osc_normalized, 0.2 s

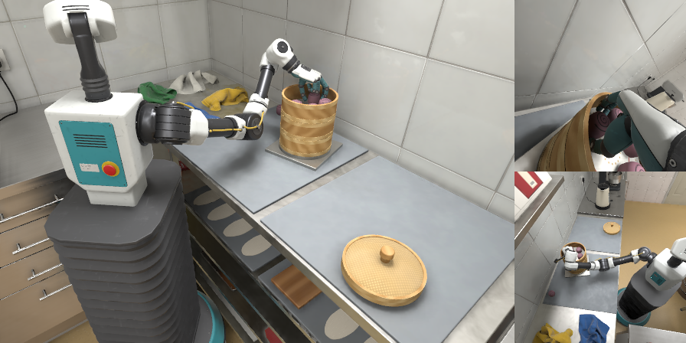R 462 -607 217, -4 -22 -97, -17 -96 22, 53, tips 14 13 124, 24 80 125, 6 81 125, -10 41 61, -22 40 56. Base. Camera -822 -482 759, 81 6 -58, 8 -100 1

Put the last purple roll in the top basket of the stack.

[0.003, 0.000, 0.070, 0.000, 0.000, 0.000, -0.11, 0.000, 0.000, 0.000, 0.000, 0.000, 0.000, 0.006, -0.001, 0.000, 0.000, -0.001, 0.006, -0.001, 0.000, 0.010, 0.000, 0.000, 0.000]
